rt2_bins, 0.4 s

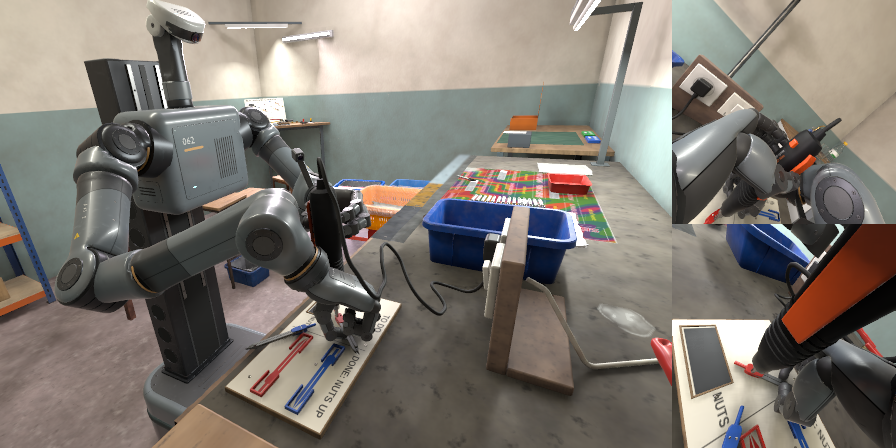R 638 -278 12, -1 -1 -100, 84 54 -2, 0, tips 17 34 108, 24 53 110, 6 45 63, -13 39 58. L 590 -244 185, 14 -99 -7, -99 -14 -9, 37, tips 18 -18 124, 26 -72 124, 6 -71 124, -13 -38 59. Base. Camera 816 -664 370, -42 83 -37, 90 43 -5

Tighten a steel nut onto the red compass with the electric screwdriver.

0 128 128 128 128 128 128 254 128 128 128 128 128 128 128 128 128 128 128 128 128 127 129 128 128 128 195 128 128 128 128 128 128 128 128 128 128 128 128 128 128 128
